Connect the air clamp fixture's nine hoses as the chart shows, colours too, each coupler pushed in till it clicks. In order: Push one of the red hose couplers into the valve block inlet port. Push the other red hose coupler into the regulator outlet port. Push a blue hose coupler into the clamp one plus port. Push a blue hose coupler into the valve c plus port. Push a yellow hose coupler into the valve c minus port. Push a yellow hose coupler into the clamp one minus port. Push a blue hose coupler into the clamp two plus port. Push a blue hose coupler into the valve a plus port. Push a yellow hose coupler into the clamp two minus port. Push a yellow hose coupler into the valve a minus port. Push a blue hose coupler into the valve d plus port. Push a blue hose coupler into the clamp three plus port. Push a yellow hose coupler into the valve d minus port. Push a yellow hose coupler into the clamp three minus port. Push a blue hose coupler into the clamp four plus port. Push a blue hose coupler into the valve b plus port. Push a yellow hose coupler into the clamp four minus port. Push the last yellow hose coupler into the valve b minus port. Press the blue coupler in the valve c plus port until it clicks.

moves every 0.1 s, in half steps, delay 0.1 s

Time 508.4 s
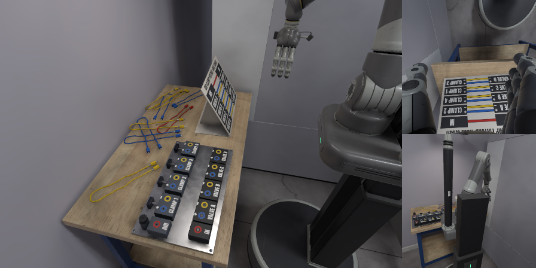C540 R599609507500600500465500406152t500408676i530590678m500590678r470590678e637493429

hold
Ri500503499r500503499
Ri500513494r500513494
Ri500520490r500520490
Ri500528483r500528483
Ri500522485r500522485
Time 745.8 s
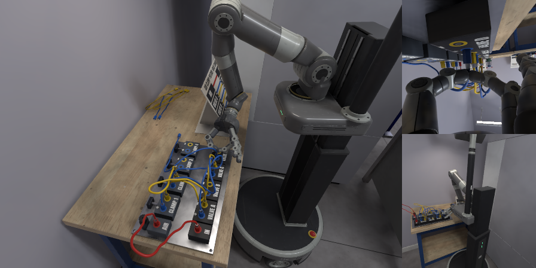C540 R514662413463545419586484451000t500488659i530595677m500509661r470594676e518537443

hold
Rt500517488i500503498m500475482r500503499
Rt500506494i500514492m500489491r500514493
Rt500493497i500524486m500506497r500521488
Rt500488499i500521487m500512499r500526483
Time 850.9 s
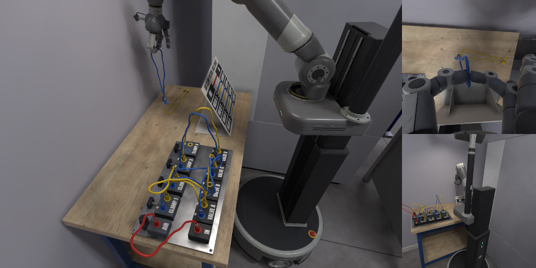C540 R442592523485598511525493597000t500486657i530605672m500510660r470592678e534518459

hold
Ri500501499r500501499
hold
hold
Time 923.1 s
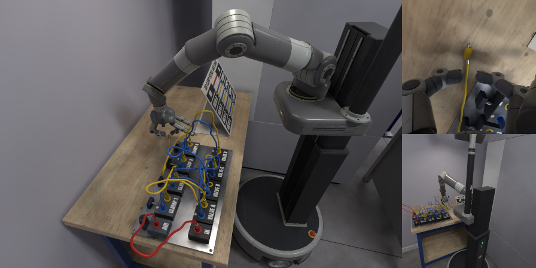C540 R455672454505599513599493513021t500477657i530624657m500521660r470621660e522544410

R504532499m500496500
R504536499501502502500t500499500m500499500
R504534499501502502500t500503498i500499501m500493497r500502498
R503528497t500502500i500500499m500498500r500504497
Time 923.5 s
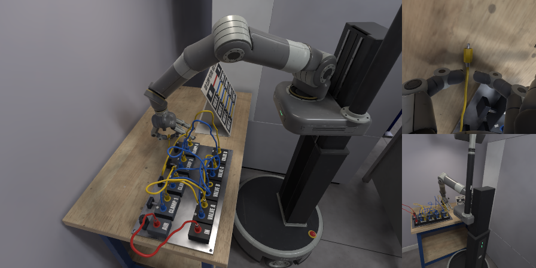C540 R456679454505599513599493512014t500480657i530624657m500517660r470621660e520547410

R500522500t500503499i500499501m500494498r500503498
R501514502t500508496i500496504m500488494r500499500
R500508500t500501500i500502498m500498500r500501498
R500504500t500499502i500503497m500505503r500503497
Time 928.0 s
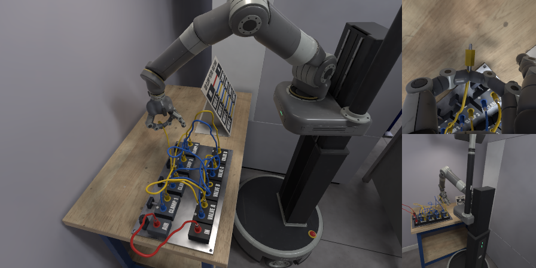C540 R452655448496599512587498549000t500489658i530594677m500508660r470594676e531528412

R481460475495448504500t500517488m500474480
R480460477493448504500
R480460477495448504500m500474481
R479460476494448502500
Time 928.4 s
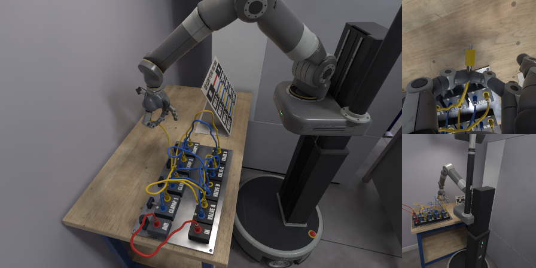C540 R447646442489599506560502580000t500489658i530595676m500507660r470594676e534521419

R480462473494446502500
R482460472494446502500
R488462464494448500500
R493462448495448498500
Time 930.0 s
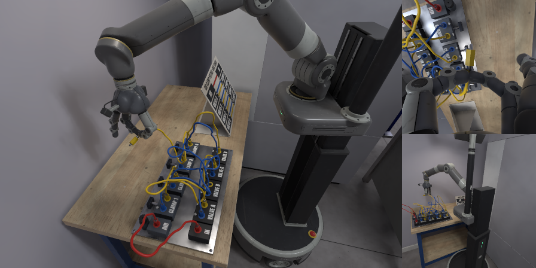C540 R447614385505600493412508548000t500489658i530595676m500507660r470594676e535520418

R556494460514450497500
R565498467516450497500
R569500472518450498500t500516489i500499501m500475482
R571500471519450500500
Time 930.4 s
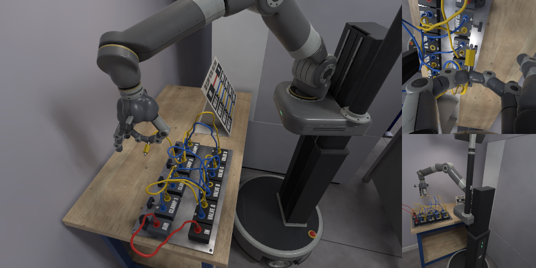C540 R459612376508600505401507511000t500489658i530595676m500507660r470594676e540517412

R571500471520450502500t500517488m500474481
R571502473520450504500
R571502473519450506500
R574502475517450507500
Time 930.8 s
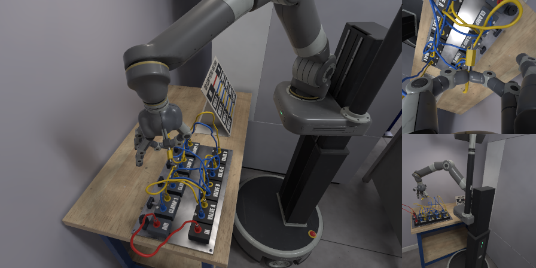C540 R474612370500598521404506473000t500490658i530594677m500507660r470594676e551511407

R574500475516450509500
R574502475517450511500t500514490i500499500m500477484r500499501
R574508476517452513500t500511493i500496501m500482489r500496502
R578516481519454517500t500509494m500486491
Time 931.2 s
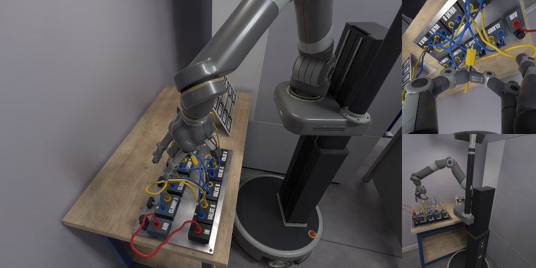C540 R490613364483594530421505439000t500489658i530594677m500507660r470594676e564504406

R580524485518456521500t500508495i500499500m500487492r500499500
R581530491518458528500t500510494i500502499m500484490r500502499
R582534493517460530500t500512492i500503499m500481488
R584536492515458531500t500514491i500503499m500479486r500502499
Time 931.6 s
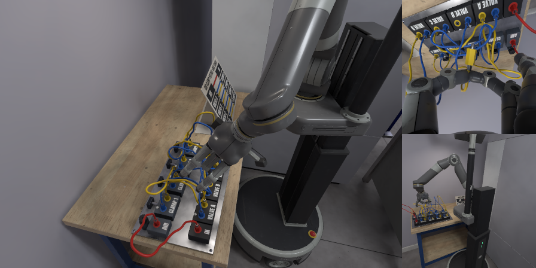C540 R507618361457584532446504416000t500489658i530591677m500508660r470592677e577499405

R583540495513460531500t500515490m500477484r500502499
R580542498509462533500t500517488m500474481
R572550505507464533500m500473480
R558564514504470530500
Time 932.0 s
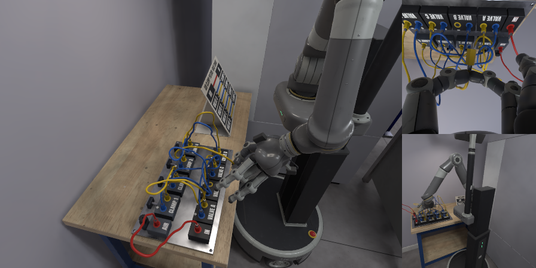C540 R524626360429568522473503404000t500490658i530594677m500508660r470594676e588499399

R539578522503478527500
R526586531500484523500
R516590535498488520500
R504584537498492518500
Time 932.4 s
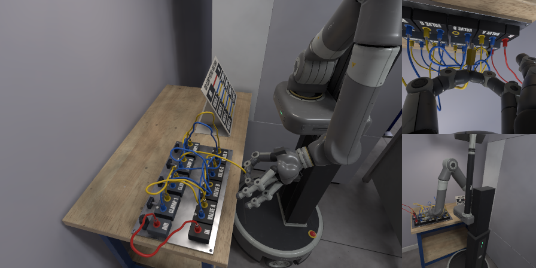C540 R533642364414551508491501400000t500490658i530594677m500507660r470594676e594511380

R491570535497492516500
R470546529498494511500
R451520523499498509500
R441504520500498506500
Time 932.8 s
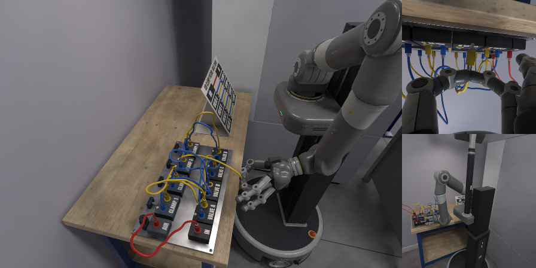C540 R531657371408540502497498400000t500490658i530594677m500507660r470594676e596531362

R440498516500498506500
R444496515500498506500
R448496514500498506500t500516489m500475482
R450496515500496506500
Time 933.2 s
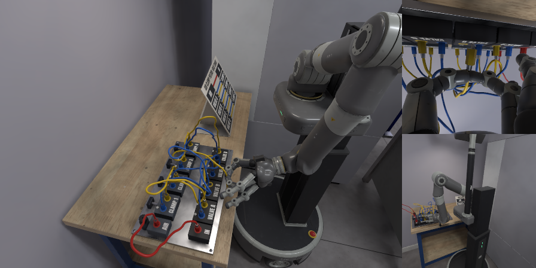C540 R518657375406535501498498400000t500490658i530594677m500507660r470594676e591536360

R452498514500496506500t500517488m500473480
R460498512
R469500509501498502500t500514490i500499500m500477484r500498501
R479500507t500511493i500496502m500482489r500495502
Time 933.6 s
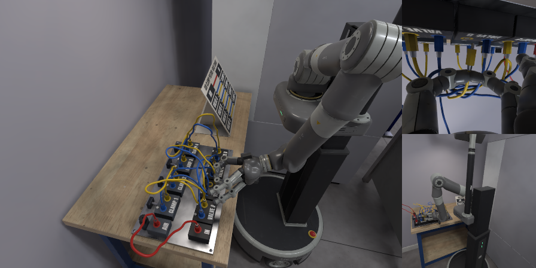C540 R508657377405531499500498400000t500490658i530594677m500507660r470595676e586539359

R487500505t500508495m500487492
Ri500499500r500498501
Rt500510494i500502499m500484490r500501500
Rt500512493i500503499m500481488
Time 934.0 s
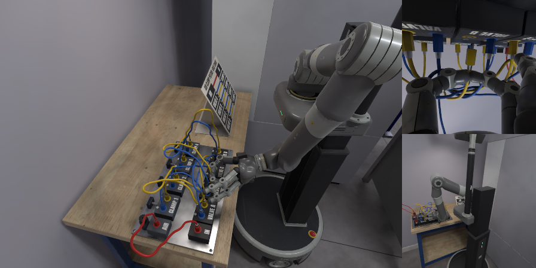C540 R505657378405531499501498400000t500489658i530590678m500508660r470592677e585540359

Rt500513491i500503499m500479485r500501500
Rt500515490m500476484
Rt500516488m500474481
Rt500517488m500473480
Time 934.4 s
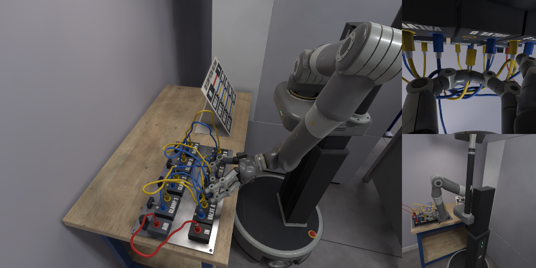C540 R505657378405531499501498400000t500490658i530594677m500508660r470595677e585540359

R496500501501500502500
R495504504500496506500
R494508506499494509500
R492510507500496506500
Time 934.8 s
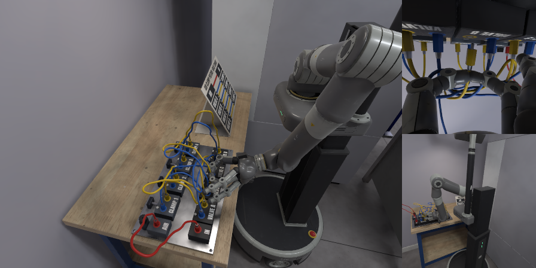C540 R504657378404529498502498400000t500490658i530594677m500508660r470595677e585542358

R494510506501498504500
R496506506
hold
hold
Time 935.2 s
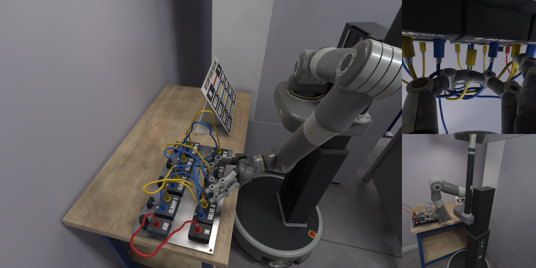C540 R503659379403526496504499400000t500490658i530594677m500508660r470595677e586547355

R497506503
R495508504
R495510504
R497510503
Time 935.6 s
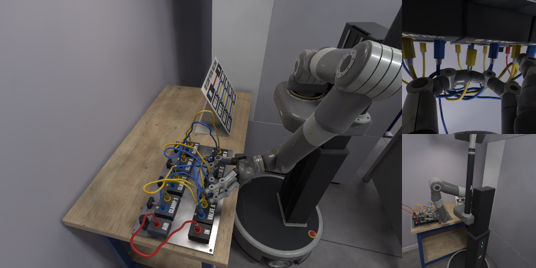C540 R503659379403526496504499400000t500490658i530594677m500508660r470595677e585548355

R497508503
R496508501
R497508499500500494500
R499508498499502485500
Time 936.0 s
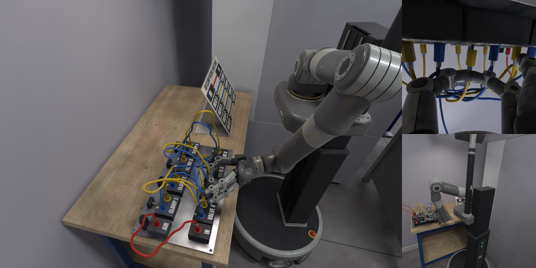C540 R503660380403525496503499400000t500490658i530594677m500508660r470595676e585549355

R501508497500504483500
R501510496502504480500
R501512496502502482500t500516489m500474482
R499516498504500486500t500514491i500502499m500477485r500501499
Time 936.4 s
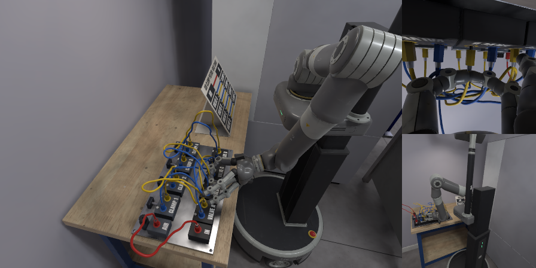C540 R504661379407536499500498400000t500490658i530594677m500508660r470595676e581540360

R500520500503500490500t500512492i500504498m500481487r500503498
R500520500t500510494i500506497m500484490r500505497
R500520500t500507496i500508496m500487493r500507497
R498516501t500505497i500509495m500491495r500508496
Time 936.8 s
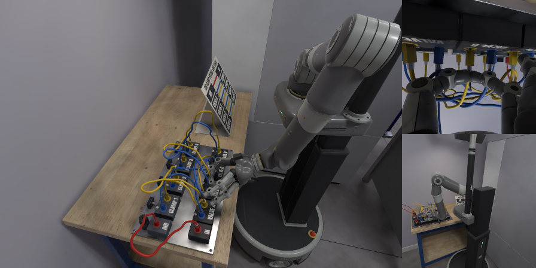C540 R504662379409541499500498400000t500490658i530597675m500508660r470598674e579537362

Rt500503498i500510494m500494497r500509495
Ri500510494r500509494
Ri500509494r500509494
Ri500507496
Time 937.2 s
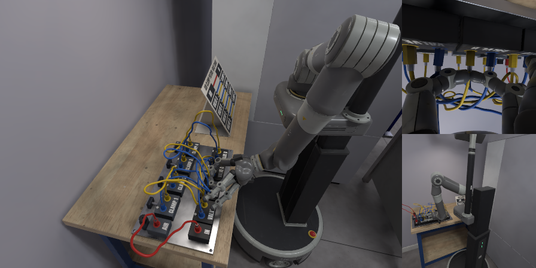C540 R504663379409542500500500400000t500489658i530609669m500510661r470609669e579537362

Rt500504498m500491496
Rt500505498i500501500
Rt500505497m500490495
Ri500499500
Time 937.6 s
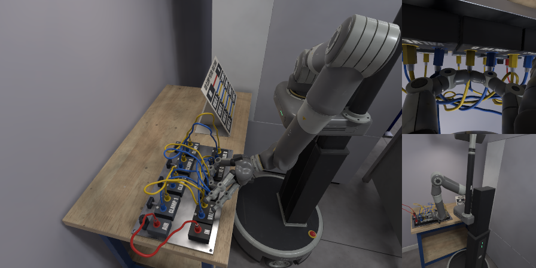C540 R504663379409542500499500400000t500489658i530616665m500509661r470614665e579537362

R499510498t500500498i500503497m500496497r500504497
Rt500495500i500508493m500503499r500508494
R499508496t500492500i500510492m500507499r500509492
Rt500492501m500507500
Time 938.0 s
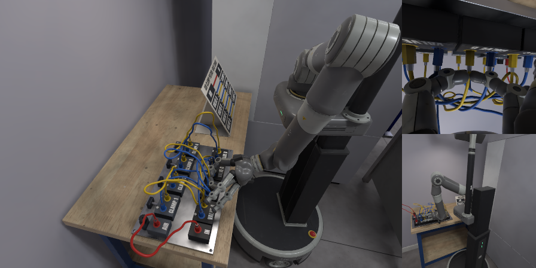C540 R504663378409542500500500400002t500487657i530620661m500512660r470620661e579537362

Rt500493501m500506500
Rt500494501m500502500
R499504503t500495501r500501500
hold
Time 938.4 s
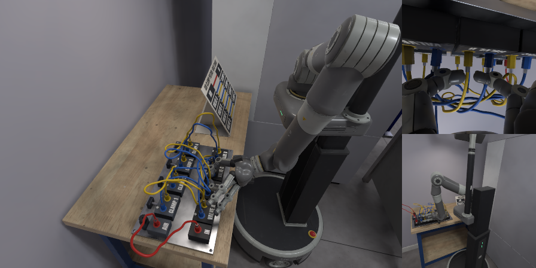C540 R504663378409542500500501400013t500481657i530625657m500518660r470624657e579537362

Rt500496502
hold
R501502504
R508500506t500497502
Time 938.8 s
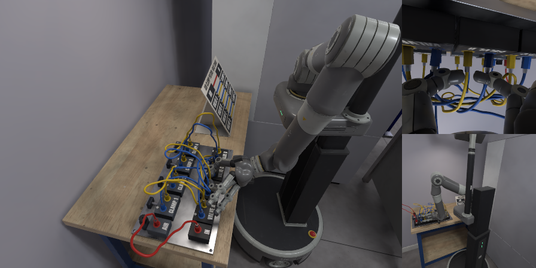C540 R504663378409542500500500400014t500480657i530625657m500518660r470625657e579537362

R516496505t500497502
R525492504t500497502e520494497
R531488504
R540484501
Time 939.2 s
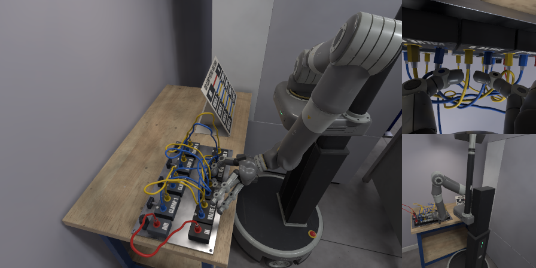C540 R508662378409542500500500400015t500479658i530625657m500517660r470625657e581536362

R542484498t500501500
R534486499t500503499
R521492499
R510496499
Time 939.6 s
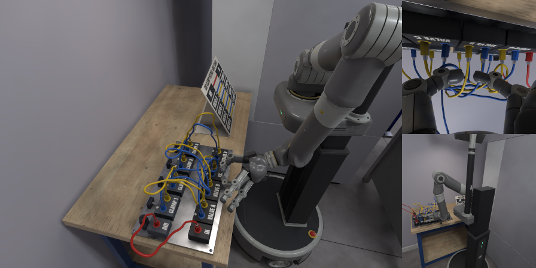C540 R515659378409542500500499400015t500479659i530625657m500517660r470625657e586532363

hold
hold
R514500504
R530498507
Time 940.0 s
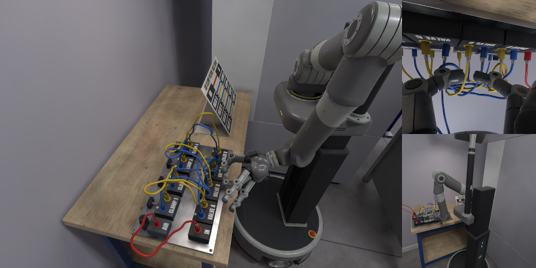C540 R517658378409542500500499400014t500480658i530625657m500517660r470625657e587532363

R537498510499504503500
R536500517496510506500
R534504524494518508500
R529504530493524511500
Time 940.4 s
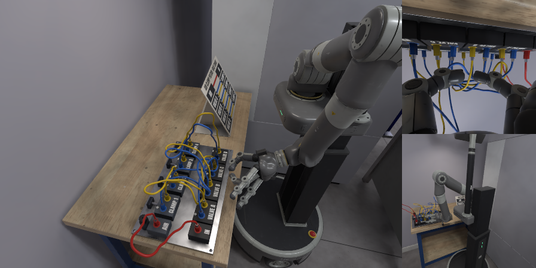C540 R525658381408540504495497400014t500481658i530625657m500517660r470625657e591533362

R524504526493520509500
R515502518494514506500
R508502510498508505500
hold
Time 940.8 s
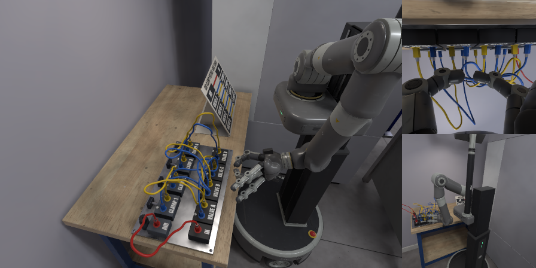C540 R529658386407534514482491402013t500481658i530625657m500517660r470625657e593537359

hold
hold
Rm500500501
Rt500492508m500508508
Rt500472519m500530519
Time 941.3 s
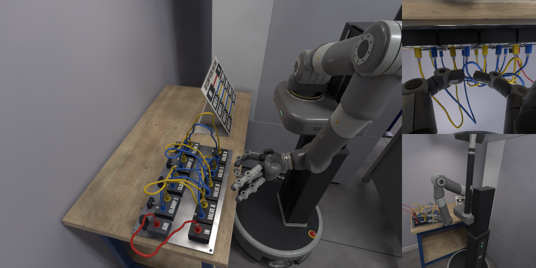C540 R529658386407534514482491402014t500480658i530625657m500518661r470625657e593538359

Rt500444520m500550519
Rt500441511m500557510
Rt500453501
Rt500474496m500525497
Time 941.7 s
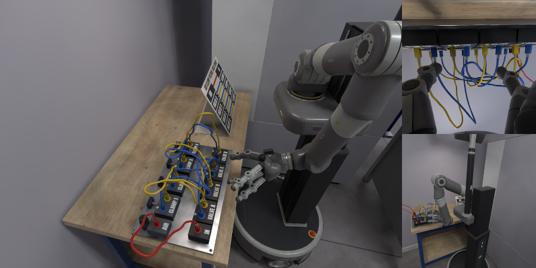C540 R529658386407534514482491402124t500427680i530625657m500574681r470625657e593538359

Rt500487496m500512497
Rm500506498
Rt500501499m500497499
Rt500510500m500489500
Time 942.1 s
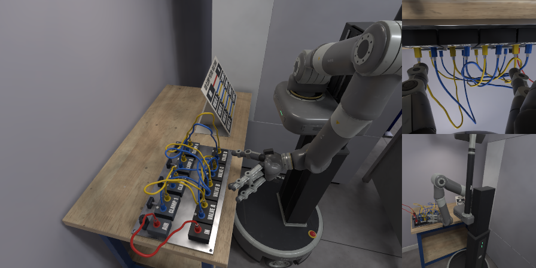C540 R529658386407534514482491402152t500409676i530625657m500590678r470625657e593538359

Rt500511500m500488500
Rt500510499m500489499
Rt500508499m500489499
Rt500507499m500489499
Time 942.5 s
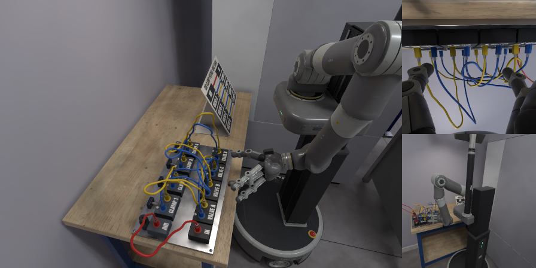C540 R529658386407534514482491402133t500420677i530625657m500577678r470625657e593538359

Rt500506500m500488500
Rt500507500m500487501
Rt500508500m500487501
Rt500508499m500488500
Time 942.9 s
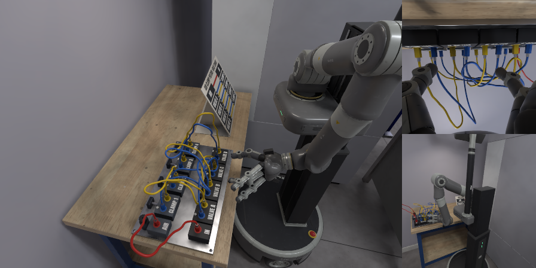C540 R529658386407534514482491402108t500428676i530625657m500560678r470625657e593538359

Rt500509500m500489500
Rt500509500m500488500
Rt500509500m500488500
Rt500510500m500488500
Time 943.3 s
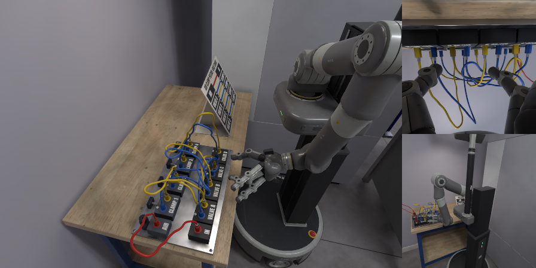C540 R529658386407534514482491402084t500438676i530625657m500546678r470625657e593538359

Rt500510500m500488500
Rt500510500m500488500
Rt500511500m500487500
Rt500512500m500488500
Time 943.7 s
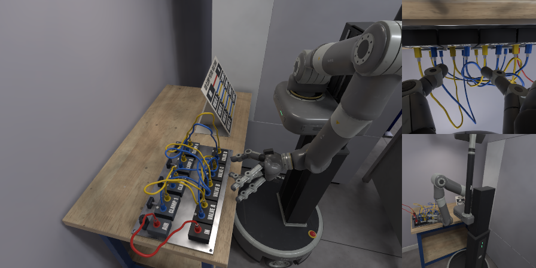C540 R529658386407534514482491402059t500449676i530625657m500531678r470625657e593538359

Rt500512500m500494500
Rt500512500m500496500
Rt500512500
Rt500513500
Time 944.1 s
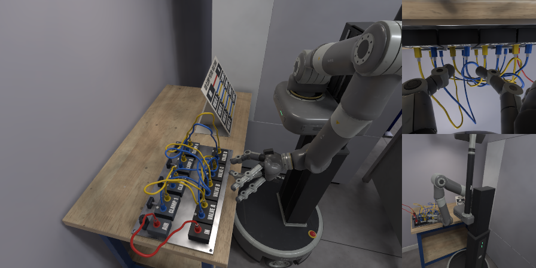C540 R529658386407534514482491402037t500462676i530625657m500523678r470625657e593538359

Rt500512500
Rt500506498i500497502m500489496r500499501
Rt500503500i500499500m500500499r500500499
Rt500503500i500501499m500502500
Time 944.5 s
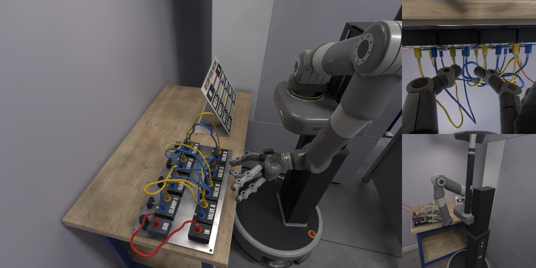C540 R529658386407534514482491402020t500474675i530623658m500517677r470624657e593538359

Rr500501499
hold
Rr500503497
Rr500504496
hold
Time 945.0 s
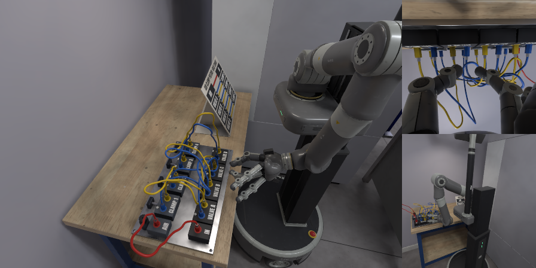C540 R529658386407534514482491402022t500476676i530625656m500521678r470622659e593538359

R496500501r500504497
R485508505t500503499i500498502m500496499r500502498
R471516508499500498500t500501500i500500501m500499500r500503497
R463522509t500504499i500498502m500495499r500499500
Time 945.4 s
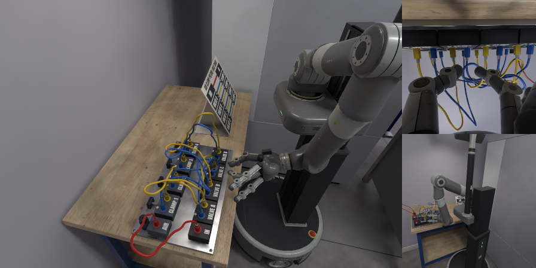C540 R527660387407534514482491402019t500477676i530625657m500520677r470623658e592539358

R459520510t500500501i500500499m500501501r500501499
R461514509t500499500r500501499
R463508510i500504497
R467504507t500499500i500503497e487504500
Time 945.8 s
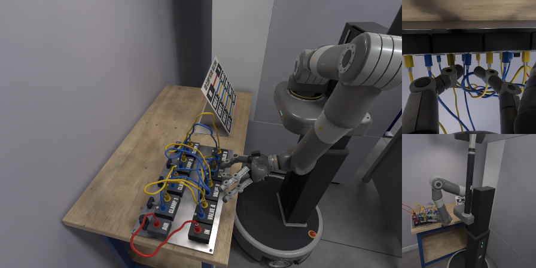C540 R518664389407534515481491402018t500478676i530621661m500520678r470624657e586543357

R470502506i500504496
R476500504i500501499
R479498505i500501499
R484498503
